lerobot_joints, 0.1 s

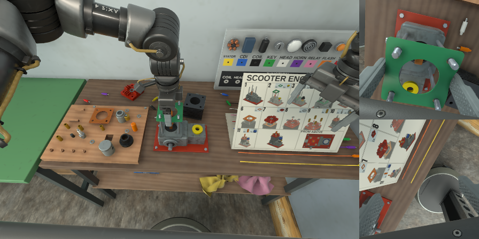R joints 140 46 -131 125 -70 25 -150, 428 -341 267, 0 0 -100, -76 -65 0, 110. L joints 108 6 -113 97 -67 15 90, 508 56 151, 1 -1 -100, 100 0 1, 90. Torso joints 743. Base. Camera 124 3 608, 61 3 -79, 5 -100 0
{"right_j1.pos": 139.8, "right_j2.pos": 45.7, "right_j3.pos": -131.5, "right_j4.pos": 124.7, "right_j5.pos": -69.5, "right_j6.pos": 25.2, "right_j7.pos": -149.6, "right_grip.pos": 100, "left_j1.pos": 108.3, "left_j2.pos": 6.3, "left_j3.pos": -112.7, "left_j4.pos": 97.3, "left_j5.pos": -66.9, "left_j6.pos": 14.9, "left_j7.pos": 90.4, "left_grip.pos": 82, "t1.pos": 743.0, "forward.pos": 0.0, "left.pos": 0.0, "turn_left.pos": 0.0}

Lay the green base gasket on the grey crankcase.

{"right_j1.pos": 139.7, "right_j2.pos": 45.8, "right_j3.pos": -131.5, "right_j4.pos": 124.7, "right_j5.pos": -69.5, "right_j6.pos": 25.0, "right_j7.pos": -149.6, "right_grip.pos": 100, "left_j1.pos": 105.1, "left_j2.pos": 5.6, "left_j3.pos": -115.2, "left_j4.pos": 96.4, "left_j5.pos": -64.5, "left_j6.pos": 11.7, "left_j7.pos": 90.1, "left_grip.pos": 82, "t1.pos": 743.7, "forward.pos": 0.0, "left.pos": 0.0, "turn_left.pos": 0.0}
